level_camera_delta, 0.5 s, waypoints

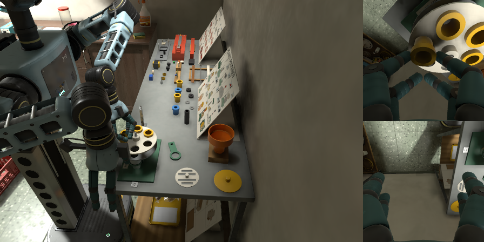R -163 484 359, 0 100 0, 6 0 100, 112, tips 19 -66 131, 19 66 131, -19 66 131, -19 -66 131. L -197 593 624, 25 94 -24, 66 1 75, 32, tips 19 23 131, 19 -24 131, -19 -9 127, -19 9 127. Base. Camera 1631, 0 64 77, 100 0 0

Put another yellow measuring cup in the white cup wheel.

R500500500t500500500i500500500m500500500r500500500 L501515500500500500485t500489497i500516495m500501500r500500500 B500500500
